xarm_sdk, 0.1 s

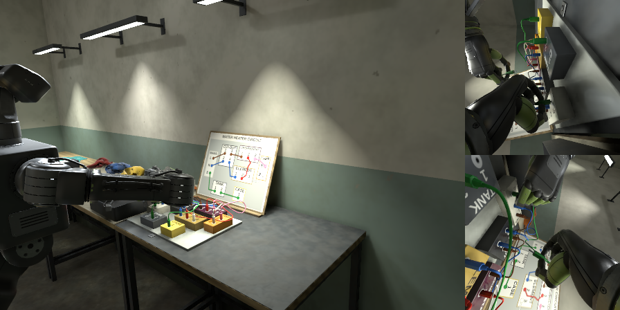R 609 15 164, 89 -12 -43, 18 98 11, 0, tips 18 35 106, 19 55 108, 7 45 63, -10 43 56, -22 41 51. L 563 147 64, 80 5 -60, -16 98 -13, 0, tips 14 -36 106, 18 -56 108, 7 -45 63, -10 -43 56, -22 -41 51. Base. Camera -188 -1033 564, 72 66 -21, 67 -74 -4
right.set_servo_cartesian([608.6, 15.5, 164.1, 165.5, 63.5, 156.3])
right.set_gripper_position(4)
right.move_thumb(17.8, 34.6, 106.4)
right.move_index(18.7, 55.5, 107.8)
right.move_middle(6.6, 44.7, 63.0)
right.move_ring(-9.8, 42.9, 56.2)
right.move_little(-21.6, 41.4, 51.2)
left.set_servo_cartesian([563.3, 147.3, 64.2, -167.8, 51.9, -161.1])
left.set_gripper_position(0)
left.move_thumb(14.4, -35.9, 106.0)
left.move_index(18.5, -56.3, 108.1)
left.move_middle(6.6, -44.9, 62.6)
left.move_ring(-9.8, -43.5, 56.2)
left.move_little(-22.2, -41.3, 51.4)
base.move(0.0, 0.0, 0.0)

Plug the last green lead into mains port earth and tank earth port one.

right.set_servo_cartesian([609.4, 15.9, 163.5, 165.6, 63.4, 156.4])
right.set_gripper_position(0)
right.move_thumb(18.7, 43.7, 102.3)
right.move_index(20.6, 45.5, 101.8)
right.move_middle(6.6, 44.4, 63.5)
right.move_ring(-9.9, 43.2, 56.1)
right.move_little(-21.0, 40.6, 51.8)
left.set_servo_cartesian([561.4, 147.8, 49.9, -168.5, 50.9, -161.6])
left.move_thumb(21.0, -62.7, 86.1)
left.move_index(24.5, -30.3, 87.0)
left.move_middle(6.6, -44.2, 63.1)
left.move_ring(-9.9, -43.6, 55.8)
left.move_little(-21.2, -42.3, 50.4)
base.move(0.1, 0.0, 0.0)
